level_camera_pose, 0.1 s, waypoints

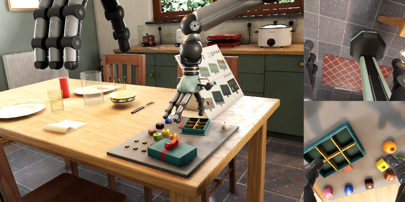R 113 347 992, -5 100 -6, -72 -8 -69, 107, tips 0 -64 145, 23 102 129, 0 61 147, -23 102 129. L -80 35 403, 0 100 0, 44 0 90, 126, tips 0 76 145, 23 -74 147, 0 -74 147, -23 -74 147. Base. Camera 424, -2 28 96, 100 7 0
R528587498495600494428492431107t500500500i500500500m500500500r500500500 L480509351500600500544500590126t500500500i500500500m500500500r500500500 B500500500

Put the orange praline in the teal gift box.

R519588490497600498409496458092t500507500i500500501m500489500r500499500
